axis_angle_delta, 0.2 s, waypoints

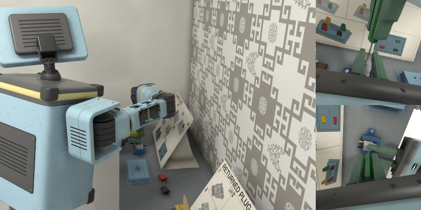R 523 -37 131, -1 0 -100, -90 44 1, 18. L 519 -30 73, 63 -75 -20, -77 -64 0, 16. Base. Camera -632 -897 812, 79 51 -35, 55 -84 1

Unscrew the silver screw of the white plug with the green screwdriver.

right position: -0.1 0.1 -0.1; rotation: -0.57 -0.82 -0.06 0.4; gripper: 0.0
left rotation: 0.38 0.91 -0.18 0.1
base: 0.0 0.0 0.0
